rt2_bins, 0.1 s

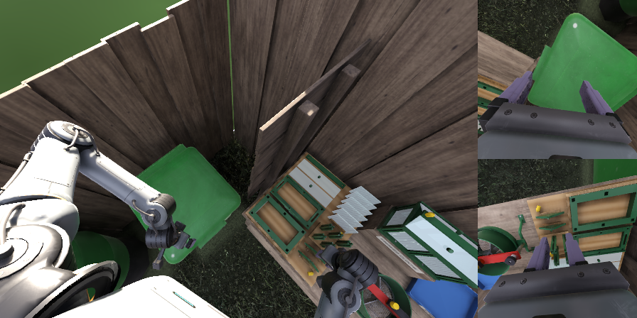R 300 -286 249, 0 0 -100, 31 95 0, 34. L 110 230 235, 0 0 -100, 0 100 0, 94. Base. Camera 211 28 1019, 35 19 -92, 48 -88 0

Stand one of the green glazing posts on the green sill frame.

0 135 127 124 128 128 128 163 128 128 128 128 128 128 0 128 128 128
